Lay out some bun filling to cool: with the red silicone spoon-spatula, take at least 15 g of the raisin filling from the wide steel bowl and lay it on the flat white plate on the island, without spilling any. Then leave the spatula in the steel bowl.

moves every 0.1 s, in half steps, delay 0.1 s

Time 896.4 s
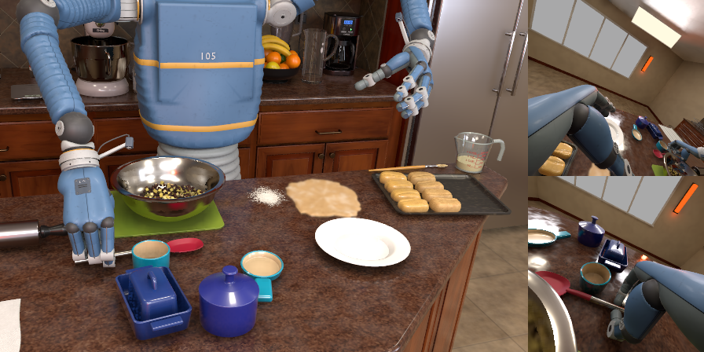C523 R423677531512599503525500403000t530554676i533591678m511570618r481565605e353556642 L592596642423549459455504589154t526517696i537333698m507332700r478331694e614502785

R499494504t501514494i502487493m500499495r500500495
Rt502515494i503485493m500500495r500500495
Rm500500495
Rm500500495r500501496
Rm500500495r500501496
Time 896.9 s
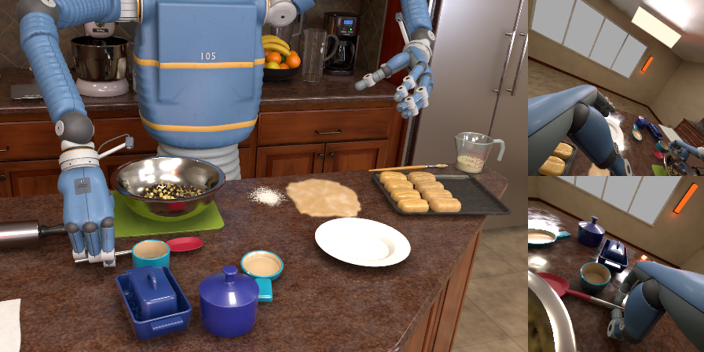C523 R423676531512599503525500403000t530555675i534590678m511570610r481565597e353556642 L592596642423549459455504589154t526517696i537333698m507332700r478331694e614502785

hold
Rm500500496r500497501
Rr499499505
hold
Rr498500505
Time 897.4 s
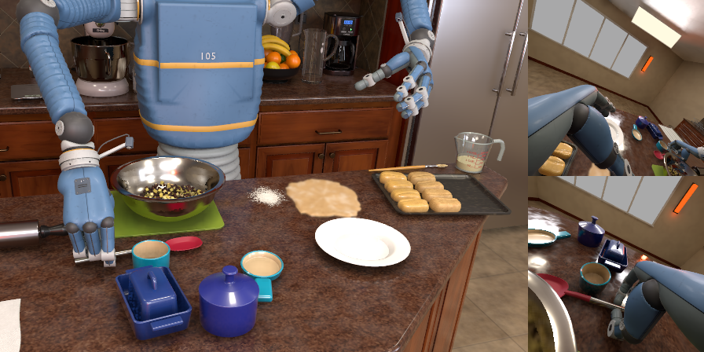C523 R423676531512599503525500403000t530555675i534590678m511570604r481565599e353556642 L592596642423549459455504589154t526517696i537333698m507332700r478331694e614502785

Rr498500505
Rr498500505
Rr498500506
Rr499500506
Rr500501506
